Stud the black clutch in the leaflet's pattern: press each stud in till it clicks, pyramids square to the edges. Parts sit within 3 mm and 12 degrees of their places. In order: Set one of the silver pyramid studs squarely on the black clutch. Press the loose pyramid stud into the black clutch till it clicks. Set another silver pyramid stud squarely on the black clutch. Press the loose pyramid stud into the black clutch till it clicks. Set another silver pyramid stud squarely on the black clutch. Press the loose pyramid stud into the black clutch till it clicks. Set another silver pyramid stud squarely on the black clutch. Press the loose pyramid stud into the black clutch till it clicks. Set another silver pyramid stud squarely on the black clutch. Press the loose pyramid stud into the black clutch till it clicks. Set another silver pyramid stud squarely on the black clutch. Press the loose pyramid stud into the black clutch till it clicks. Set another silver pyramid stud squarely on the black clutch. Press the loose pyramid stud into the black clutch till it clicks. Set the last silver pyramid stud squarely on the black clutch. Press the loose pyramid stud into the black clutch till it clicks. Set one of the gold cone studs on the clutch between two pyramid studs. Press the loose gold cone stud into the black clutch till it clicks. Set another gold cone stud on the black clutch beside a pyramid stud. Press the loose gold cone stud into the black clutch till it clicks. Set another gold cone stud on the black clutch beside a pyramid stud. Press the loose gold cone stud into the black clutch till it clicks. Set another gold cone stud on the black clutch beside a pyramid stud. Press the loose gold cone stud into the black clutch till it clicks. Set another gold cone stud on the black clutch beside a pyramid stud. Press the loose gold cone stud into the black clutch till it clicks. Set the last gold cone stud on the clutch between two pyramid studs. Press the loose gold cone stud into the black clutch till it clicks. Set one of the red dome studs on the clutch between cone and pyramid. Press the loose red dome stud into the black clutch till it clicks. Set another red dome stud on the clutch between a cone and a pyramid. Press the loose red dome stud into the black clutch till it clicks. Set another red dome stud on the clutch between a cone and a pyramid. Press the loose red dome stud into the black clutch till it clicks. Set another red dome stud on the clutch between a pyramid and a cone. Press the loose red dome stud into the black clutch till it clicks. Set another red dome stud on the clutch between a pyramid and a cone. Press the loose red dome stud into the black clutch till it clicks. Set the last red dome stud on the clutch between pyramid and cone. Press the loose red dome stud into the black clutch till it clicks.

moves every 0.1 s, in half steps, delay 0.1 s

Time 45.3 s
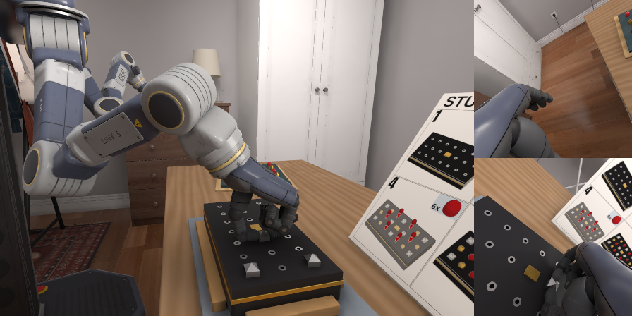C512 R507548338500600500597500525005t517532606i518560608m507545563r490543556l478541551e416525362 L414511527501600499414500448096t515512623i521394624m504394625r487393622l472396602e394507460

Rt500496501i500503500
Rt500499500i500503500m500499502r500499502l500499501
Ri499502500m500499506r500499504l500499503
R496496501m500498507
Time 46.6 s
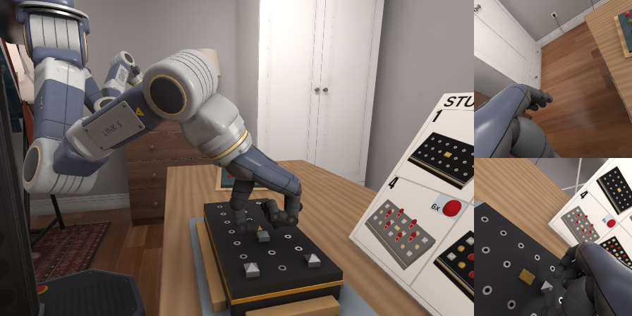C512 R507544338500600500597500525008t517531606i518563608m507543574r490540566l479539559e418524360 L414511527501600499414500448096t515512623i521394624m504394625r487393622l472396602e394507460

Ri501495500
Rt500501500i500495500
Rt500501500i500495500
Rt500502500i500495500
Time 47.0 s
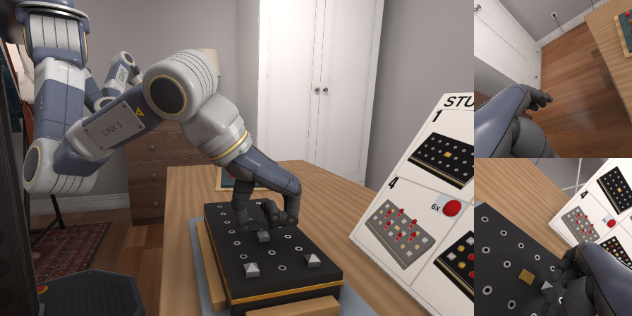C512 R507544338500600500597500525001t517534606i518557608m507543574r490540566l479539560e418524360 L414511527501600499414500448096t515512623i521394624m504394625r487393622l472396602e394507460

Rt500503500i501495500
Rt500504500
hold
R496500501t500504500
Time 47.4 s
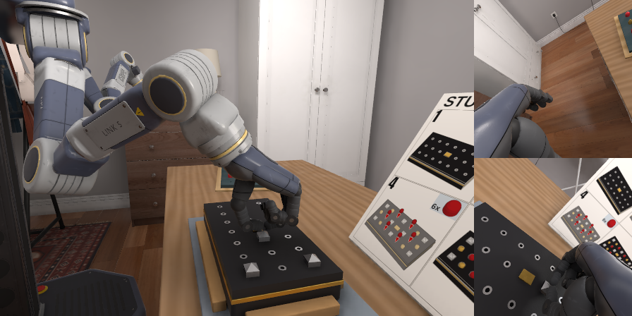C512 R507544338500600500597500525000t517537607i519552608m507543574r490540566l479539560e418524360 L414511527501600499414500448096t515512623i521394624m504394625r487393622l472396602e394507460

R496506501t500504500
R496514501t500504500
R497526503t500502498i500496498l500500499
R497540503t501503498i501495497m500500499r500500499l500501498
